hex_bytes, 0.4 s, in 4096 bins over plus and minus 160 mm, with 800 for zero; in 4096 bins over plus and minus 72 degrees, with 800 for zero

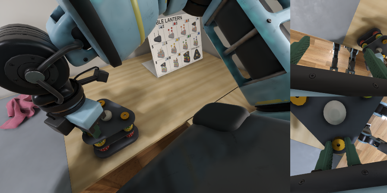R -145 283 129, 0 100 -1, 93 0 -36, 24. L -375 43 101, 0 100 0, 79 0 62, 110. Base. Head -38 48. Camera 431, 0 75 67, 100 0 0

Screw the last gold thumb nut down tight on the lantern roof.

8008008008048018E0FFF800800800800800800000800800800800800
